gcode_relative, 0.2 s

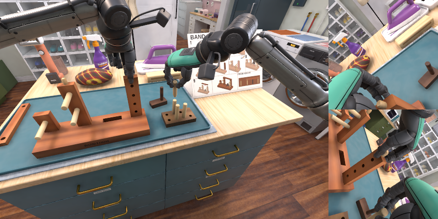R 543 -72 184, 33 1 -94, 52 83 19, 4, tips 15 38 124, 24 56 125, 6 59 125, -10 41 56, -22 41 51. L 566 72 200, 0 -1 -100, -98 -20 0, 15, tips 15 -31 124, 23 -60 125, 6 -60 125, -9 -40 61, -21 -39 55. Base. Head -4 33. Camera 143 -6 417, 76 -6 -65, -7 -100 1

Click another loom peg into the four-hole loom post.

T1 G91 G1 X-9.0 Y24.1 Z-21.7 A-3.5 B-11.3 C6.0 S0.0
T1 M100 (ring) -0.9 1.7 -0.5
T2 G91 G1 X0.0 Y0.0 Z0.0 A0.0 B0.0 C0.0 S0.3
T2 M100 (ring) 0.1 0.3 -2.6
